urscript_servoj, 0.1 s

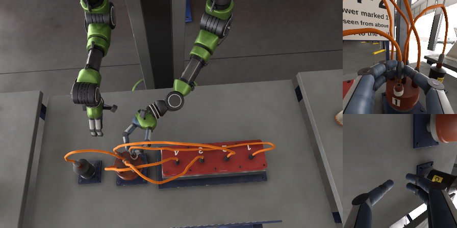R joints 5 -16 113 -5 -109 -4, 395 -267 73, 46 -9 -89, 89 1 46, 26, tips 0 -22 145, 12 21 146, -12 21 147. L joints -35 -7 83 109 -32 -25, 515 -116 169, 91 -42 -1, -42 -91 -5, 11, tips 0 15 144, 12 -13 145, -12 -13 145. Torso joints 729. Base. Camera 780 28 1040, -41 0 -91, 6 100 -3
servoj([0.0949, -0.2840, 1.9728, -0.0949, -1.9023, -0.0733]) # right
rq_move(203) # right
set_thumb([0.000, -0.022, 0.145]) # right
set_index([0.012, 0.021, 0.146]) # right
set_middle([-0.012, 0.021, 0.147]) # right
servoj([-0.6031, -0.1179, 1.4441, 1.8991, -0.5555, -0.4386]) # left
rq_move(233) # left
set_thumb([0.000, 0.015, 0.144]) # left
set_index([0.012, -0.013, 0.145]) # left
set_middle([-0.012, -0.013, 0.145]) # left
set_torso([0.729])
set_base([0.000, 0.000, 0.0000])

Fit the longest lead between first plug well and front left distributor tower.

servoj([-0.5965, -0.1080, 1.3987, 1.9565, -0.5841, -0.5494]) # left
rq_move(255) # left
set_thumb([0.000, -0.008, 0.133]) # left
set_index([0.012, 0.009, 0.134]) # left
set_middle([-0.012, 0.007, 0.135]) # left
